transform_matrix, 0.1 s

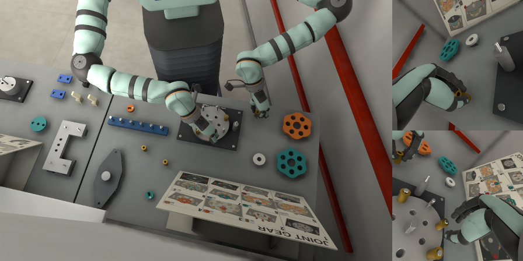R 542 27 67, 0 5 -100, 78 63 4, 25, tips 12 20 105, 19 58 106, 5 58 106. L 472 215 37, 0 0 -100, -87 -50 0, 8, tips 13 -28 104, 20 -47 105, 5 -50 105. Base. Camera 851 -31 924, -36 2 -93, 13 99 -3
right matrix: -0.631 0.776 0.003 0.542 0.775 0.630 0.055 0.027 0.041 0.037 -0.998 0.067; gripper: 0.025; thumb: 0.012 0.020 0.105; index: 0.019 0.058 0.106; middle: 0.005 0.058 0.106
left matrix: 0.499 -0.867 0.001 0.472 -0.867 -0.499 0.002 0.215 -0.001 -0.002 -1.000 0.037; gripper: 0.008; thumb: 0.013 -0.028 0.104; index: 0.020 -0.047 0.105; middle: 0.005 -0.050 0.105
base: 0.000 0.000 0.000

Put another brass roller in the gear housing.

right matrix: -0.600 0.800 0.001 0.556 0.800 0.599 0.040 -0.010 0.031 0.025 -0.999 0.071; gripper: 0.026; index: 0.019 0.059 0.106
left matrix: 0.472 -0.882 0.000 0.479 -0.882 -0.472 0.000 0.198 0.000 0.000 -1.000 0.065; gripper: 0.000; thumb: 0.013 -0.033 0.103; index: 0.020 -0.045 0.105; middle: 0.005 -0.046 0.103
